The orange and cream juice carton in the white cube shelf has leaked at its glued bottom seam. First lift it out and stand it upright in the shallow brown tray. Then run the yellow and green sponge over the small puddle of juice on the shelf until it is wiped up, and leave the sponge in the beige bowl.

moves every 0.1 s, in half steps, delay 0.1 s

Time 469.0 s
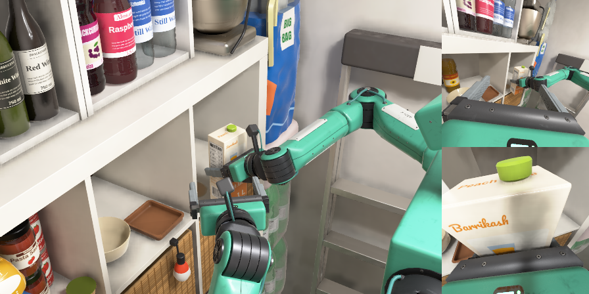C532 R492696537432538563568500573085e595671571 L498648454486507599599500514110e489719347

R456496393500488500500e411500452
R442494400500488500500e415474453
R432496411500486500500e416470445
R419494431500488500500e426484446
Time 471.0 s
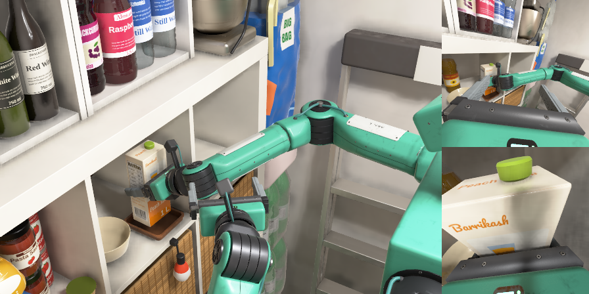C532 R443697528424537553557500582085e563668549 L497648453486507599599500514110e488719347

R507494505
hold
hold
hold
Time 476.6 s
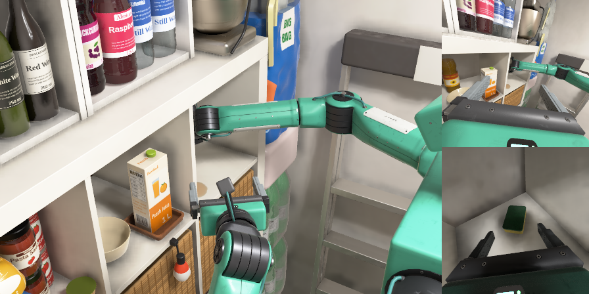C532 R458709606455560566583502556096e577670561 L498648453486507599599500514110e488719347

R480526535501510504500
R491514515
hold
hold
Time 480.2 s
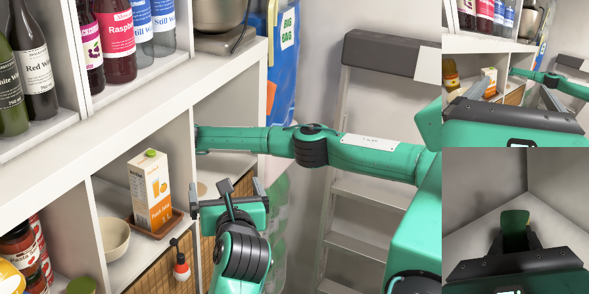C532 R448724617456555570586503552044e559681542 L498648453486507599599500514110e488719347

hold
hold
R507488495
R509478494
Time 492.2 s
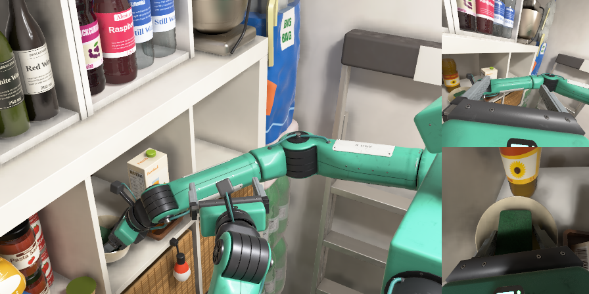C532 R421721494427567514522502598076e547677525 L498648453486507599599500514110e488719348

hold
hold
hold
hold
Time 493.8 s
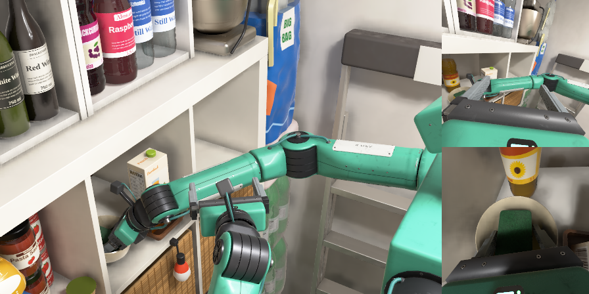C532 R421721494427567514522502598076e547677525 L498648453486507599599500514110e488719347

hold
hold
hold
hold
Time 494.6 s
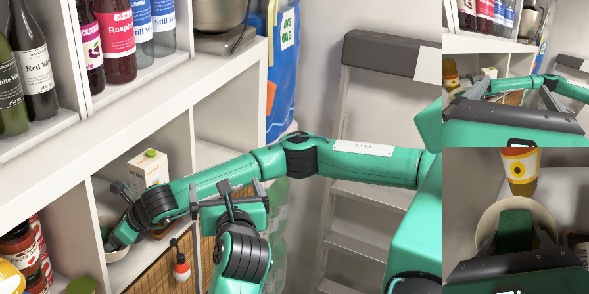C532 R421721494427567514522502598076e547677525 L498648453486507599599500514110e488719347

hold
hold
hold
hold
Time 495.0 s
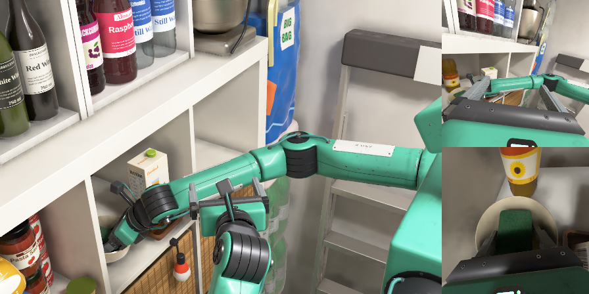C532 R421721494427567514522502598076e547677525 L498648453486507599599500514110e488719348

hold
hold
hold
hold
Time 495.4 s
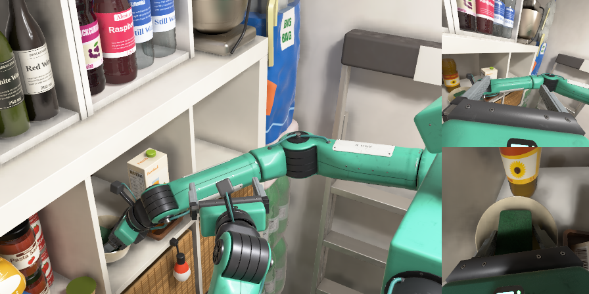C532 R421721494427567514522502598076e547677525 L498648453486507599599500514110e488719348

hold
hold
hold
hold
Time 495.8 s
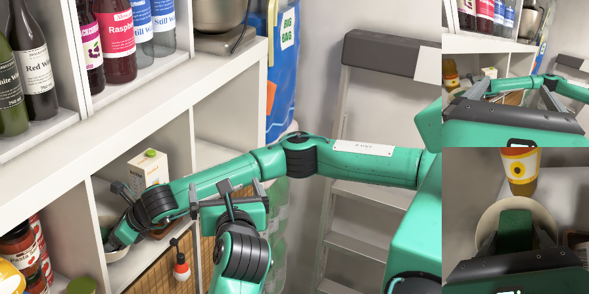C532 R421721494427567514522502598076e547677525 L498648453486507599599500514110e488719348

hold
hold
hold
hold
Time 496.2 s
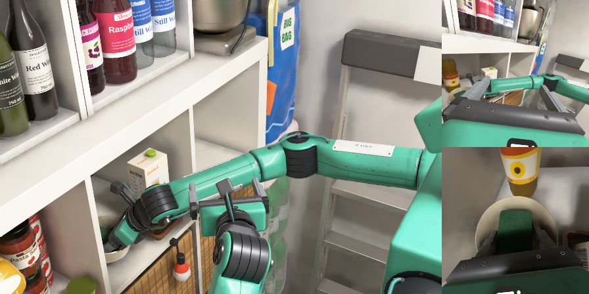C532 R421721494427567514522502598076e547677525 L498648453486507599599500514110e488719348

R504490501
R504472501
R506450501
R510434500
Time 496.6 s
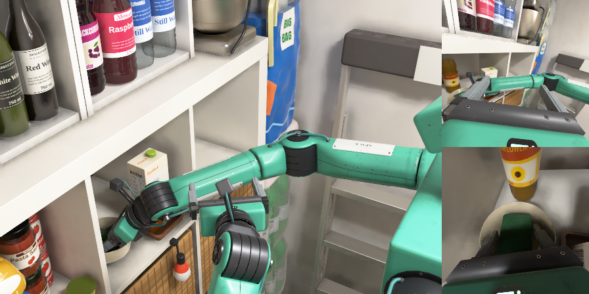C532 R421716494427567514522502598076e547675526 L497648453486507599599500514110e488719348

R522432492500500500503
R542440481e510464522
R564460473500498500504e518470536
R583478468500496500500
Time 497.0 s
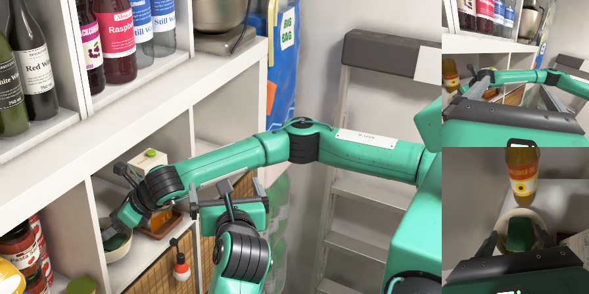C532 R431704490427567514521502598083e550668531 L498648453486507599599500514110e488719347

R595490468502490498500
R603486471502484498500
R604484476502482500506
R599482479500482500500
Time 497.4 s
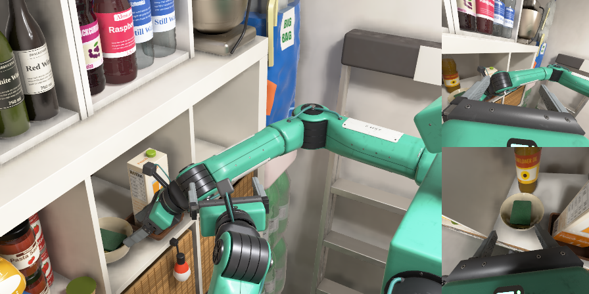C532 R449702484426567509512501599089e558666543 L498648453486507599599500514110e488719347

R586484483500482498500
R565486487500486498500
R542490493500490500500e519492520
hold
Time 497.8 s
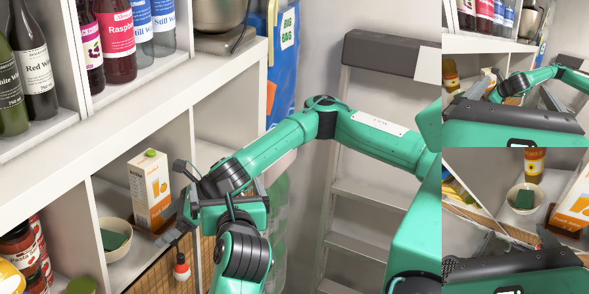C532 R463700482426567502502500600089e565664551 L498648453486507599599500514110e488719347

R508498499
hold
hold
hold
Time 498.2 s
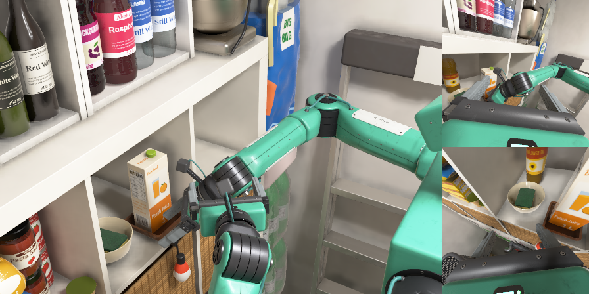C532 R463700482426567501501500600089e566664551 L498648453486507599599500514110e488719347

hold
hold
hold
hold
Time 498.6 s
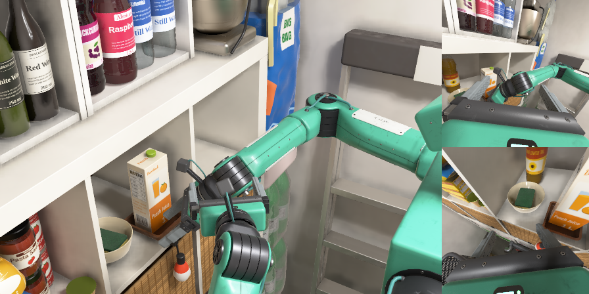C532 R463700482426567501501500600089e566664551 L498648453486507599599500514110e488719347

hold
hold
hold
hold
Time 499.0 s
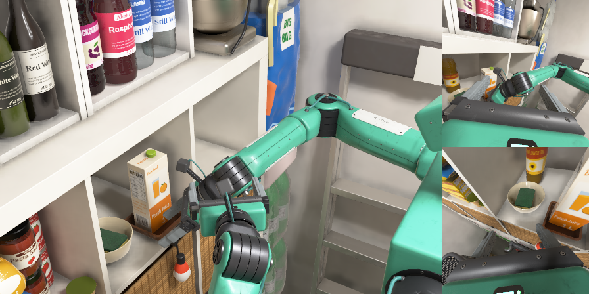C532 R463700482426567501501500600089e566664551 L498648453486507599599500514110e488719347

hold
hold
hold
hold
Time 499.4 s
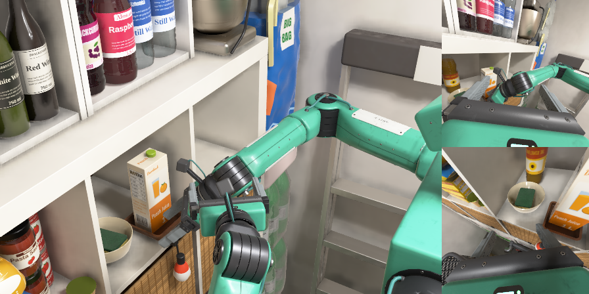C532 R463700482426567501501500600089e566664551 L498648453486507599599500514110e488719347

done
